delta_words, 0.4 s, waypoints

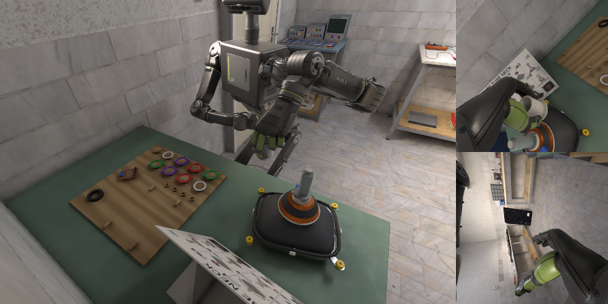R 261 476 863, 80 -34 50, 59 59 -55, 96, tips 15 -12 123, 21 106 124, 4 106 125, -13 107 122, -28 104 102. L 91 349 446, 0 100 0, 69 1 72, 29, tips 14 -22 124, 24 -66 125, 6 -66 125, -10 -43 56, -22 -42 50. Base. Camera 650, -2 62 78, 100 3 0

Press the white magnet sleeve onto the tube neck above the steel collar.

R right 0 tipaway 0t500500500 L right 136 near 68 ccw 12 close 15t501481496i499509498m500508497r500500500l501500500 B500500500
